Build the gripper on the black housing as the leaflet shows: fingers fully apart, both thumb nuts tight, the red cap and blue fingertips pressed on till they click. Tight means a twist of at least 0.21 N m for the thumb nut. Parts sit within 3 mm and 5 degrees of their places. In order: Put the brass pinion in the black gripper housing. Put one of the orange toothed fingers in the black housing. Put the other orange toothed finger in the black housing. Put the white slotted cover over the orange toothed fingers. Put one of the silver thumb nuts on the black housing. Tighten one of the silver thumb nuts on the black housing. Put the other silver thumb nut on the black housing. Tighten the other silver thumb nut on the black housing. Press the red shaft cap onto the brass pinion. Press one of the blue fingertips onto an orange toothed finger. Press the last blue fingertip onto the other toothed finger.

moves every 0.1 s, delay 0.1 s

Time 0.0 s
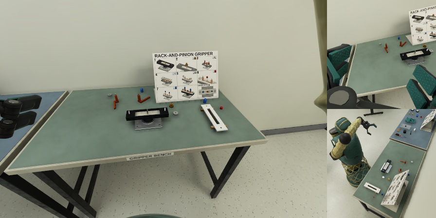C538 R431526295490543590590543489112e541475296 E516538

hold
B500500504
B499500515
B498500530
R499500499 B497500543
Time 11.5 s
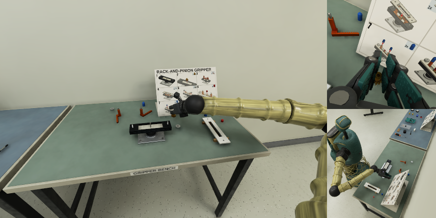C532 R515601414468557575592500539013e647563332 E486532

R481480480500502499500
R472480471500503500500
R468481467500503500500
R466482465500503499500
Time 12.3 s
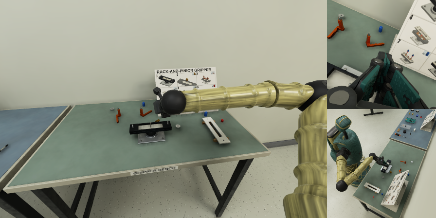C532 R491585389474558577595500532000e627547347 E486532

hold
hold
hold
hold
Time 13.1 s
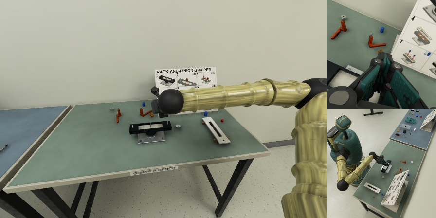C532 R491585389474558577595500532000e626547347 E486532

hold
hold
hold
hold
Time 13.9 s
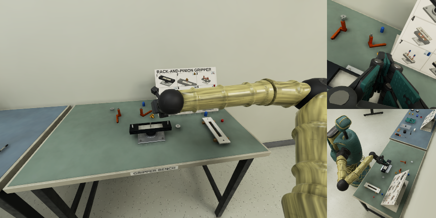C532 R491585389474558577595500532000e626547347 E486532

R499494500
R498491503500498500522
R495499515500493500500
R491512528500489500540
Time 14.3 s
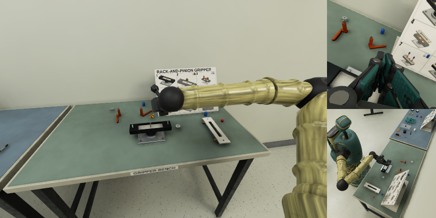C532 R490583392471558576593500536021e627547347 E486532

R488521536500485500528
R486525539501482501517
R487525539501482501500
R489524538501482501500e503519502
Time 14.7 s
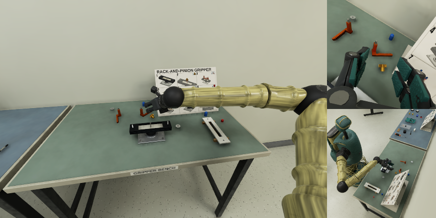C532 R484594408453558567582500557057e629555347 E486532

R490521533501485501500e499516504
R492518526500488501500
R494513515500493501500
R497510506501497500500
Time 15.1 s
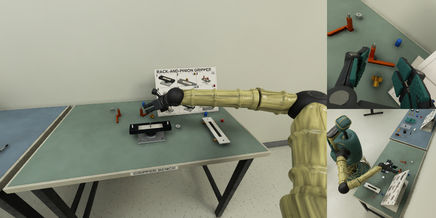C532 R481602420442558558571500571057e628559349 E486532

R499505501
hold
R500500500
hold
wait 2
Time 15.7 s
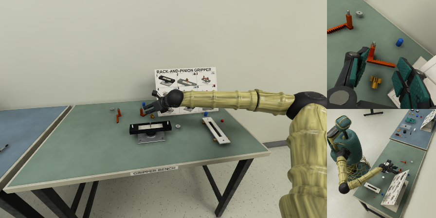C532 R481603420442557558570499572057e628560349 E486532

R500504500500499500485
R500509500499499500481
R500514501499499501500
R499517500
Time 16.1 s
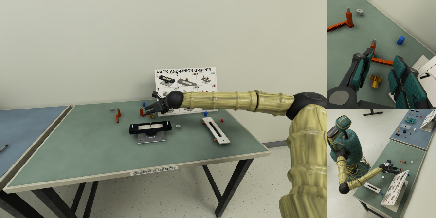C532 R481607421441557556569500572038e628562349 E486532

R500515500
R500509500
R500504500
hold
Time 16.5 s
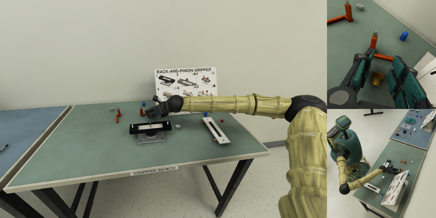C532 R481611421440557556569501573038e628564349 E486532

hold
R499500499500500500461
hold
hold
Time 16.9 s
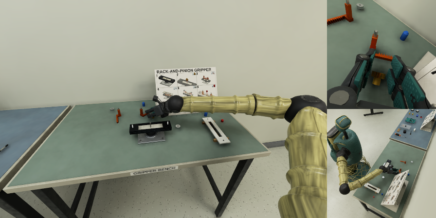C532 R481612421440557556569501572026e628564349 E486532

hold
R500498500
R500495500
R500491500
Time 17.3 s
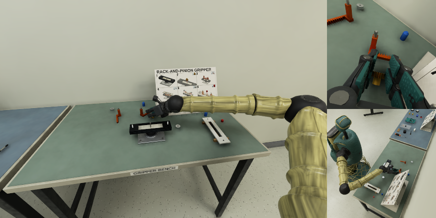C532 R481611421440557556569501573025e628563349 E486532

R499488499
R499487499
R500490500
R500495500
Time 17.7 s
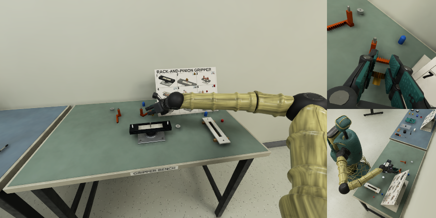C532 R481606421440557556569501573025e628561349 E486532

hold
hold
R499498496499500498500
R499497492497500496500
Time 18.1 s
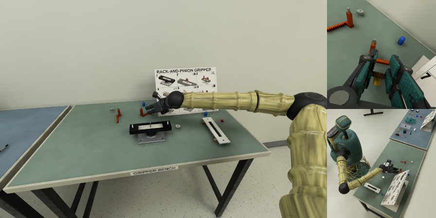C532 R481605420441558556569500573025e628560349 E486532

R498499484494501493500e494488502
R499501478490501490500e491484503
R506502479488501488500e491482502
R514501483486501487500
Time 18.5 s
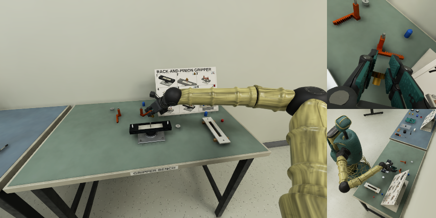C532 R482606412450572548570501572025e625554349 E486532

R521501488486501486500
R526502493486501486500
R529502497485501486500
R531501498485501485500
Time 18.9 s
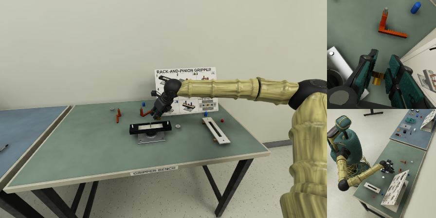C532 R493607409467589532571502570025e624548348 E486532

R532500499486501485500
R532501500486501486500e494495502
R533501501486501486500e493496503
R534502502486502485500e493495503
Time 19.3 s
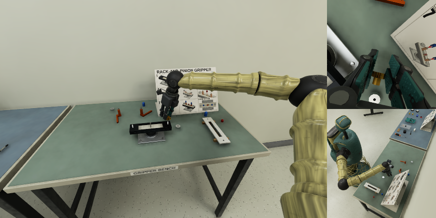C532 R507607408486598512572502569025e623545348 E486532

R535501502486502485500
R534501502486501486500
R534501502486501486500
R532502502487501486500
